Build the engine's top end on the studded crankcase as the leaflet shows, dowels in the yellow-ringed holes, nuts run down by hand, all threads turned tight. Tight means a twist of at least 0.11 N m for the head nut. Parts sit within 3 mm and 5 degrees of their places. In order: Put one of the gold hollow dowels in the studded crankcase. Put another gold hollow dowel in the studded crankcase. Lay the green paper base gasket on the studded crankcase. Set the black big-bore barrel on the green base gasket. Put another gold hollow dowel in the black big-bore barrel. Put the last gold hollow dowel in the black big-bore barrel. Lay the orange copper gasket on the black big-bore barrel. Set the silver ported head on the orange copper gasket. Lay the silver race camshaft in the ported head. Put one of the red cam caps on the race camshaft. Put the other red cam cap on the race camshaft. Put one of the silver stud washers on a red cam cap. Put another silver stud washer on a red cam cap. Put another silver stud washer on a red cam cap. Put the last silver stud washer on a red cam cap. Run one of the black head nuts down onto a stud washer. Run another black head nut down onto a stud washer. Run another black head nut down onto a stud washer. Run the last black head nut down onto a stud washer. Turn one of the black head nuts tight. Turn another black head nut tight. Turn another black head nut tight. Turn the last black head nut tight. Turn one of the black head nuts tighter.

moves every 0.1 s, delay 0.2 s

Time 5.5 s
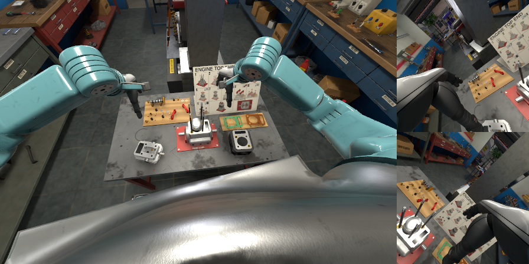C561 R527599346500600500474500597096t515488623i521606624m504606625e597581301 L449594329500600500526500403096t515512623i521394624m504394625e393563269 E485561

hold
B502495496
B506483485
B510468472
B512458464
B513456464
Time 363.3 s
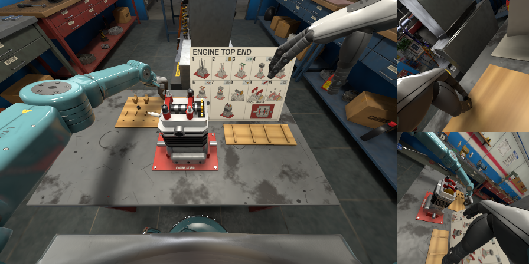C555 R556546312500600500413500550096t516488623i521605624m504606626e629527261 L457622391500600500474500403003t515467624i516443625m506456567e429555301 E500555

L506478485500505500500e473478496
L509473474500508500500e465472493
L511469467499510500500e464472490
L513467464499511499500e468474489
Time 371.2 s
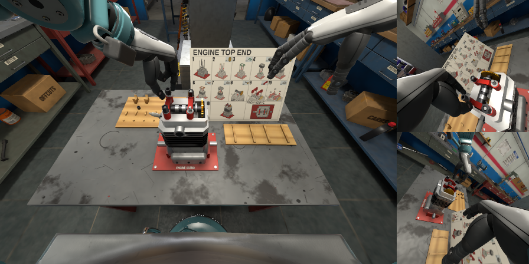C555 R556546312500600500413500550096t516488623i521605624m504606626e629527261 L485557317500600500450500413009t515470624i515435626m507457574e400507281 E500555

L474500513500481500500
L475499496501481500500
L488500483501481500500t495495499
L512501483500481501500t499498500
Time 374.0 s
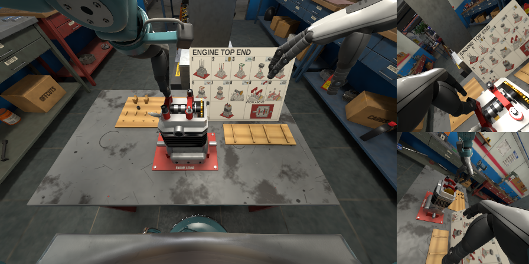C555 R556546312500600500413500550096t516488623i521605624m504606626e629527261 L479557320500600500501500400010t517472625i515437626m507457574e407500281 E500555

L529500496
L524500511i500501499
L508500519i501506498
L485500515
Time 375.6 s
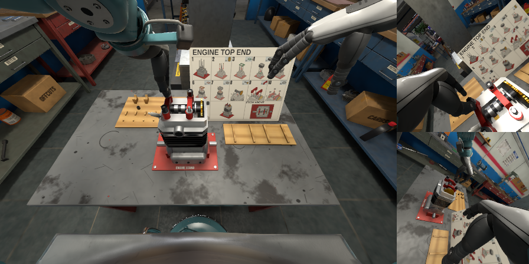C555 R556546312500600500413500550096t516488623i521605624m504606626e629527261 L479557320500600500501500400010t517472625i515437625m507457574e407500281 E500555

Lt499499500
hold
hold
L517499500
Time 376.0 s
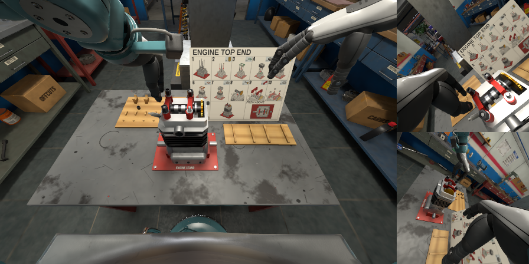C555 R556546312500600500413500550096t516488623i521605624m504606626e629527261 L478557316500600500501500400008t515470625i515437625m507457574e406499279 E500555

L530499501
L524500511
L508501519i501506499
L485500515i500502500
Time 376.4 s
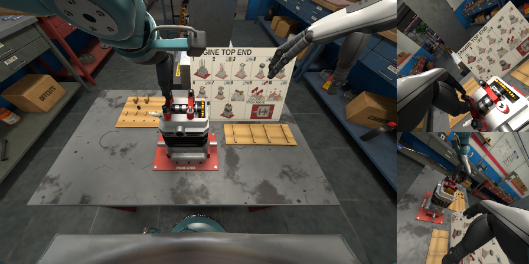C555 R556546312500600500413500550096t516488623i521605624m504606626e629527261 L486557318500600500501500400009t515470625i515435625m507457574e414498283 E500555

L471501504e473505489
L477501489e477500487
L491500481t493495498e491496491
L514500485t498498499e512493502
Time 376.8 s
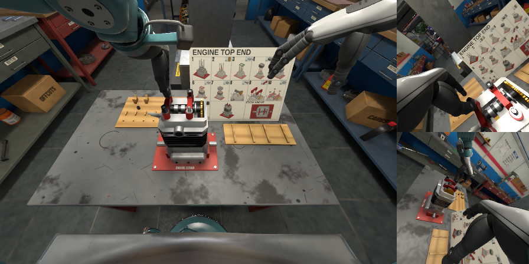C555 R556546312500600500413500550096t516488623i521605624m504606626e629527261 L479557321500600500501500400012t518474625i515436625m507457574e409500282 E500555

L529500496t500499500e528492510
L524500510t501500500
L508500519
L485500515
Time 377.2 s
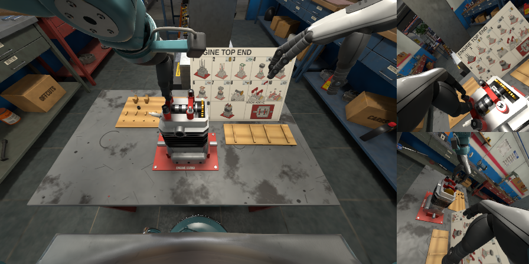C555 R556546312500600500413500550096t516488623i521605624m504606626e629527261 L486557318500600500501500400009t515470624i515435626m507457574e414497283 E500555

L471501504
L476501490
L491500482t493495499
L515500485t498498500e513490501
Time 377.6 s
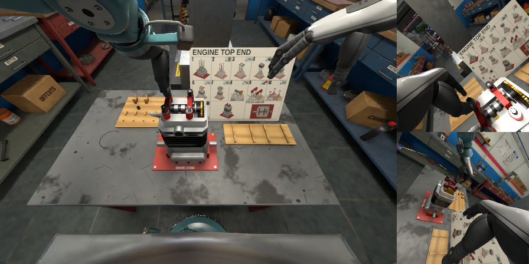C555 R556546312500600500413500550096t516488623i521605624m504606626e629527261 L479557320500600500501500400010t517472625i515436625m507457574e407500281 E500555

L529500495e528489508
L523500510
L507501519
L485500515
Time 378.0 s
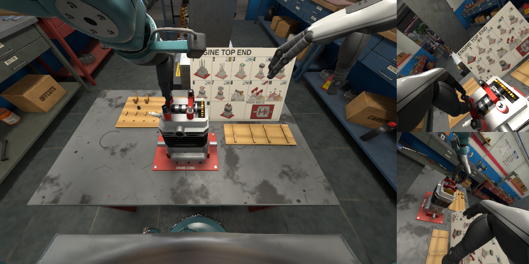C555 R556546312500600500413500550096t516488623i521605624m504606626e629527261 L486557318500600500501500400009t515470624i515435626m507457574e414497283 E500555

L472500504
L477501490
L491501482t494495499
L514500485t499498499e514491501
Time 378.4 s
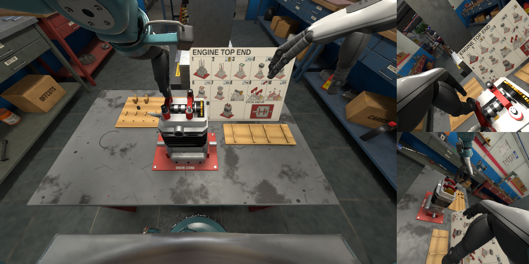C555 R556546312500600500413500550096t516488623i521605624m504606626e629527261 L479557321500600500501500400012t517473625i515436625m507457574e409500282 E500555

L529499495e527489508
L523500510i500501500e522497510
L508501519i501506499e507504507
L485501515e488506498
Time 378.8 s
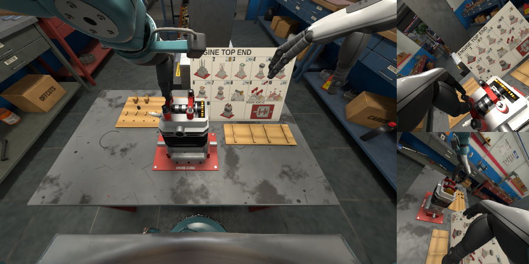C555 R556546312500600500413500550096t516488623i521605624m504606626e629527261 L485558317500600500501500400010t515470624i515433626m507457574e412497282 E500555

L471500504
L476500490i500500499
L491500482t494495499i500499500
L515500485i500499500
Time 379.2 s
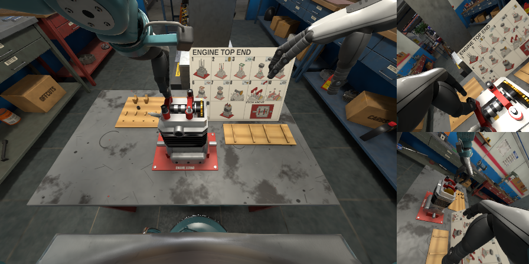C555 R556546312500600500413500550096t516488623i521605624m504606626e629527261 L479558321500600500501500400012t518473625i515437625m507457574e409499282 E500555

L529500495
L523501510
L507501519t501500500i501506499
L485500515e487505497
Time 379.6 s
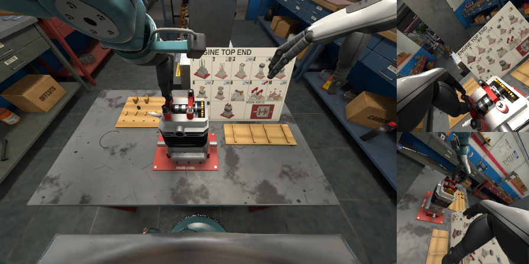C555 R556546312500600500413500550096t516488623i521605624m504606626e629527261 L486558318500600500501500400009t515470624i515434626m507457574e414498283 E500555

L472500504i500501500e474503488
L477500490t497499500
L491500482t494495499
L515500485t498498500
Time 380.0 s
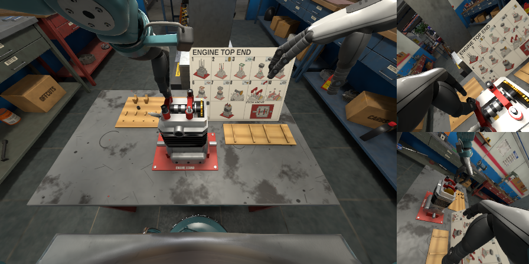C555 R556546312500600500413500550096t516488623i521605624m504606626e629527261 L479558320500600500501500400010t517472624i515436625m507457574e407499280 E500555

L529500496
L523501510
L507501519i501506499
L485500515i500502500
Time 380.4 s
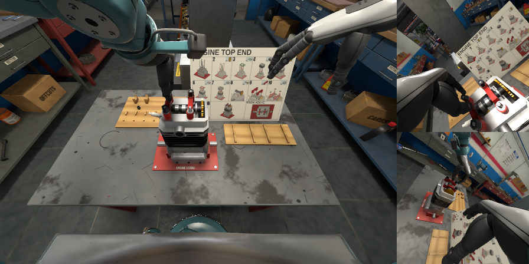C555 R556546312500600500413500550096t516488623i521605624m504606626e629527261 L486558318500600500501500400009t515470624i515435626m507457574e414498283 E500555

L471500504e472506489
L476500490e479499486
L491500482t494495499e491496491
L515500485e514492502
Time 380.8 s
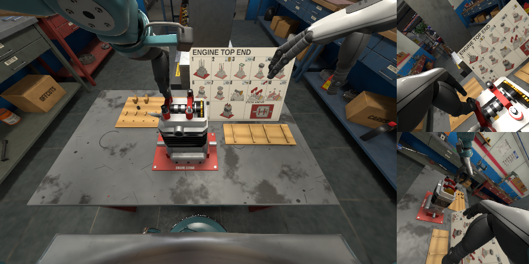C555 R556546312500600500413500550096t516488623i521605624m504606626e629527261 L479558321500600500501500400012t517474625i515437626m507457574e409500282 E500555

L529500495t500499500
L523500510
L508501519t501500500
L485501515
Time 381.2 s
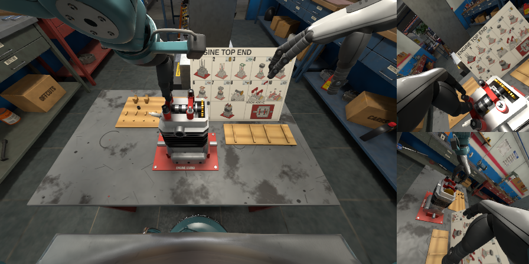C555 R556546312500600500413500550096t516488623i521605624m504606626e629527261 L486558318500600500501500400009t515470625i515435626m507457574e414497283 E500555

L471500504
L477500490
L491501482t493495499
L514501485t498498499e514491501
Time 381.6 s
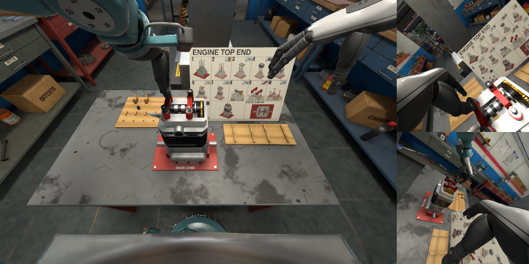C555 R556546312500600500413500550096t516488623i521605624m504606626e629527261 L479558321500600500501500400012t518474625i515437626m507457574e409500282 E500555

L529499496e528489508
L524500510i500501499e522497510
L508501519i501506498e507504507
L484500515i500501499e486507498
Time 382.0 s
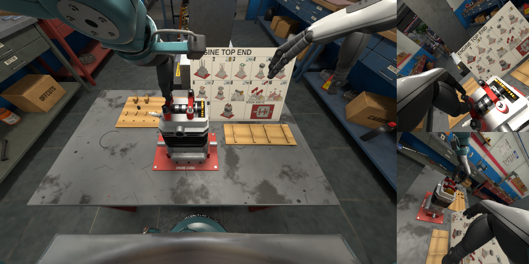C555 R556546312500600500413500550096t516488623i521605624m504606626e629527261 L486558318500600500501500400009t515470624i515435626m507457574e414497283 E500555

L471500505e473506490
L478500495t497499500
L492500492t493494499
L507500493t498497500
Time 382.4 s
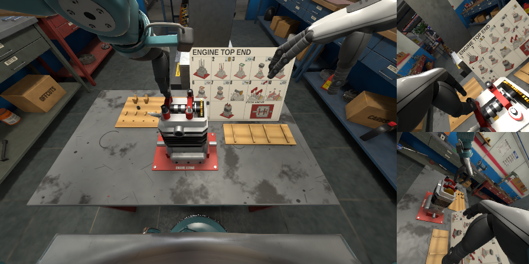C555 R556546312500600500413500550096t516488623i521605624m504606626e629527261 L479558321500600500501500400011t516472625i515437625m507457574e408499281 E500555

L514500497t500499500
L509500499
hold
L500500500
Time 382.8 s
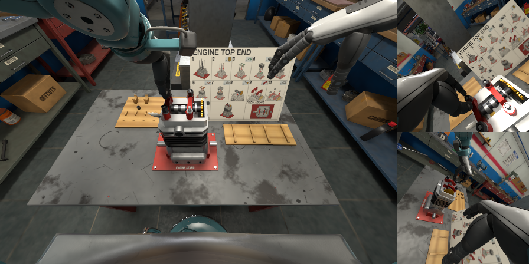C555 R556546312500600500413500550096t516488623i521605624m504606626e629527261 L482558319500600500501500400008t515470624i515437625m507457574e410498282 E500555

hold
hold
hold
hold
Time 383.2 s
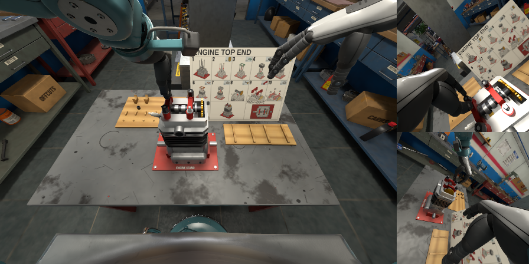C555 R556546312500600500413500550096t516488623i521605624m504606626e629527261 L482558319500600500501500400008t515470624i515437625m507457574e411498282 E500555

hold
L501500501500497500500
L501500501500481500500
L501500500500467500500
L501500499500475500500
L500500499500490500500e511494499
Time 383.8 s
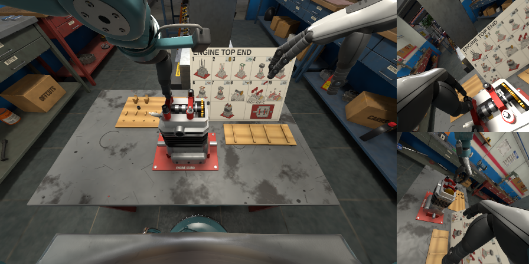C555 R556546312500600500413500550096t516488623i521605624m504606626e629527261 L483558320500600500519500402008t515470624i515437625m507457574e414497283 E500555

L499500500
hold
hold
hold
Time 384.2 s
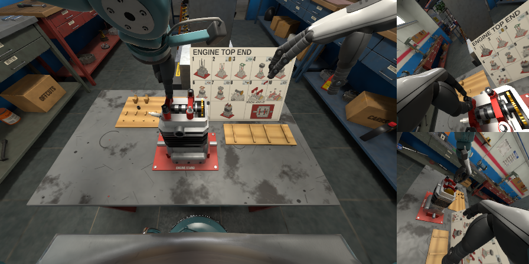C555 R556546312500600500413500550096t516488623i521605624m504606626e629527261 L483558319500600500535500406008t515470624i515437625m507457574e421494283 E500555

hold
Lt500498500i500501500
Lt500496500i500503501
Lt500496500
Lt500496500i500504500
Lt500496500i501506500
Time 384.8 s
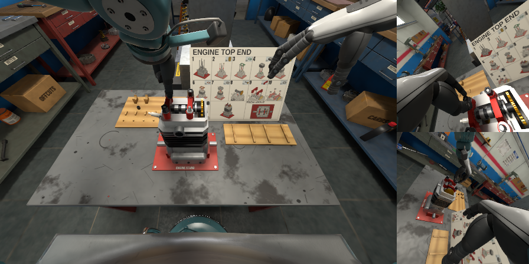C555 R556546312500600500413500550096t516488623i521605624m504606626e629527261 L483558319500600500535500406004t515467624i515438626m507457574e421494283 E500555

Lt500499500i500503500
Lt501487496i502514495m500500499
Lt503474489i505526488m500500497
Lt504466483i507534481
Lm500500497
Lt504466483i507534482m500500497
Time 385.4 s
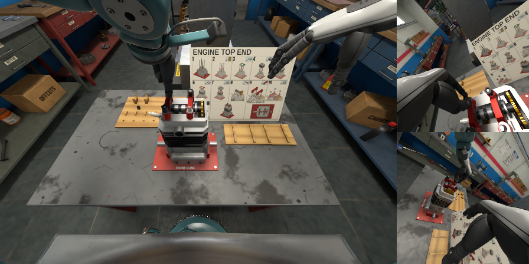C555 R556546312500600500413500550096t516488623i521605624m504606626e629527261 L483558319500600500535500406000t515465624i516442625m507457572e421494283 E500555

Li507534481m500500497
Lm500500497
hold
Lm500500497
L500500500500501500500
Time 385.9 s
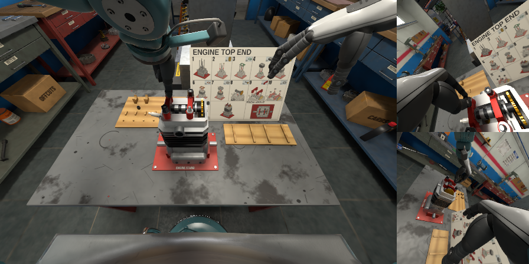C555 R556546312500600500413500550096t516488623i521605624m504606626e629527261 L483558319500600500535500406000t515464624i516442625m507456568e421494283 E500555

L500500500500506500500
L500500500500512500500m500500497
L500500500500514500500
L500500501500515500500
L500499501500515500500m500499499
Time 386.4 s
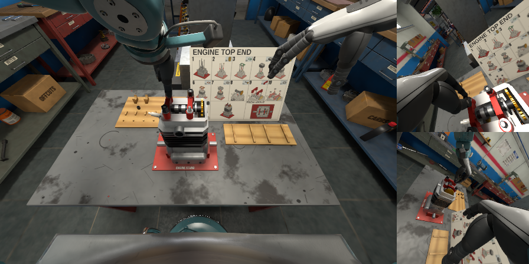C555 R556546312500600500413500550096t516488623i521605624m504606626e629527261 L483558319500600500523500403000t516464624i516442625m507456564e417496283 E500555

L500499501500514500500
L501500501500514500500
L501500501500515500500
L501500501500515499500
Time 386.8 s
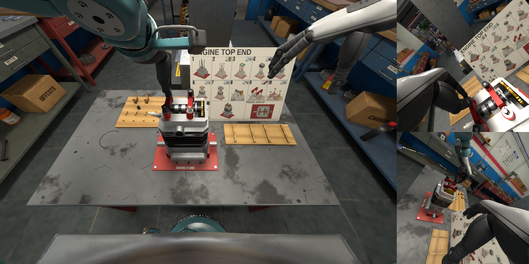C555 R556546312500600500413500550096t516488623i521605624m504606626e629527261 L483558319500600500505500400000t517464624i516442625m507455563e412498282 E500555

L501500501500515499500e487506496
L501500501500515500500
L501499501500514500500
L501500501500514500500
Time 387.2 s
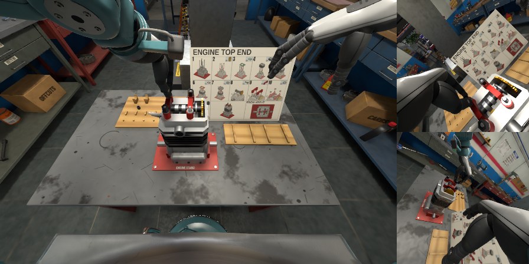C555 R556546312500600500413500550096t516488623i521605624m504606626e629527261 L483558319500600500483500402001t518464624i516442625m507455563e406501281 E500555

L502500501500515499500
L502500501500515499500
L502499501500514500500t498466483
L502499500500509500500
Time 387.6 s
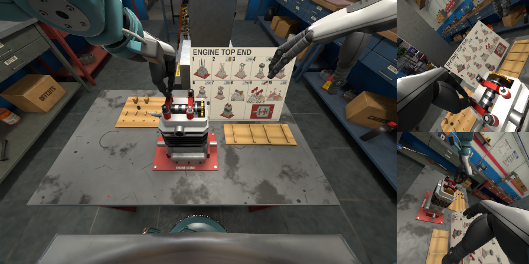C555 R556546312500600500413500550096t516488623i521605624m504606626e629527261 L483558320500600500462500407000t520464624i516442625m507455563e401505280 E500555

hold
hold
L502500500499506500500
L502500500499512500500
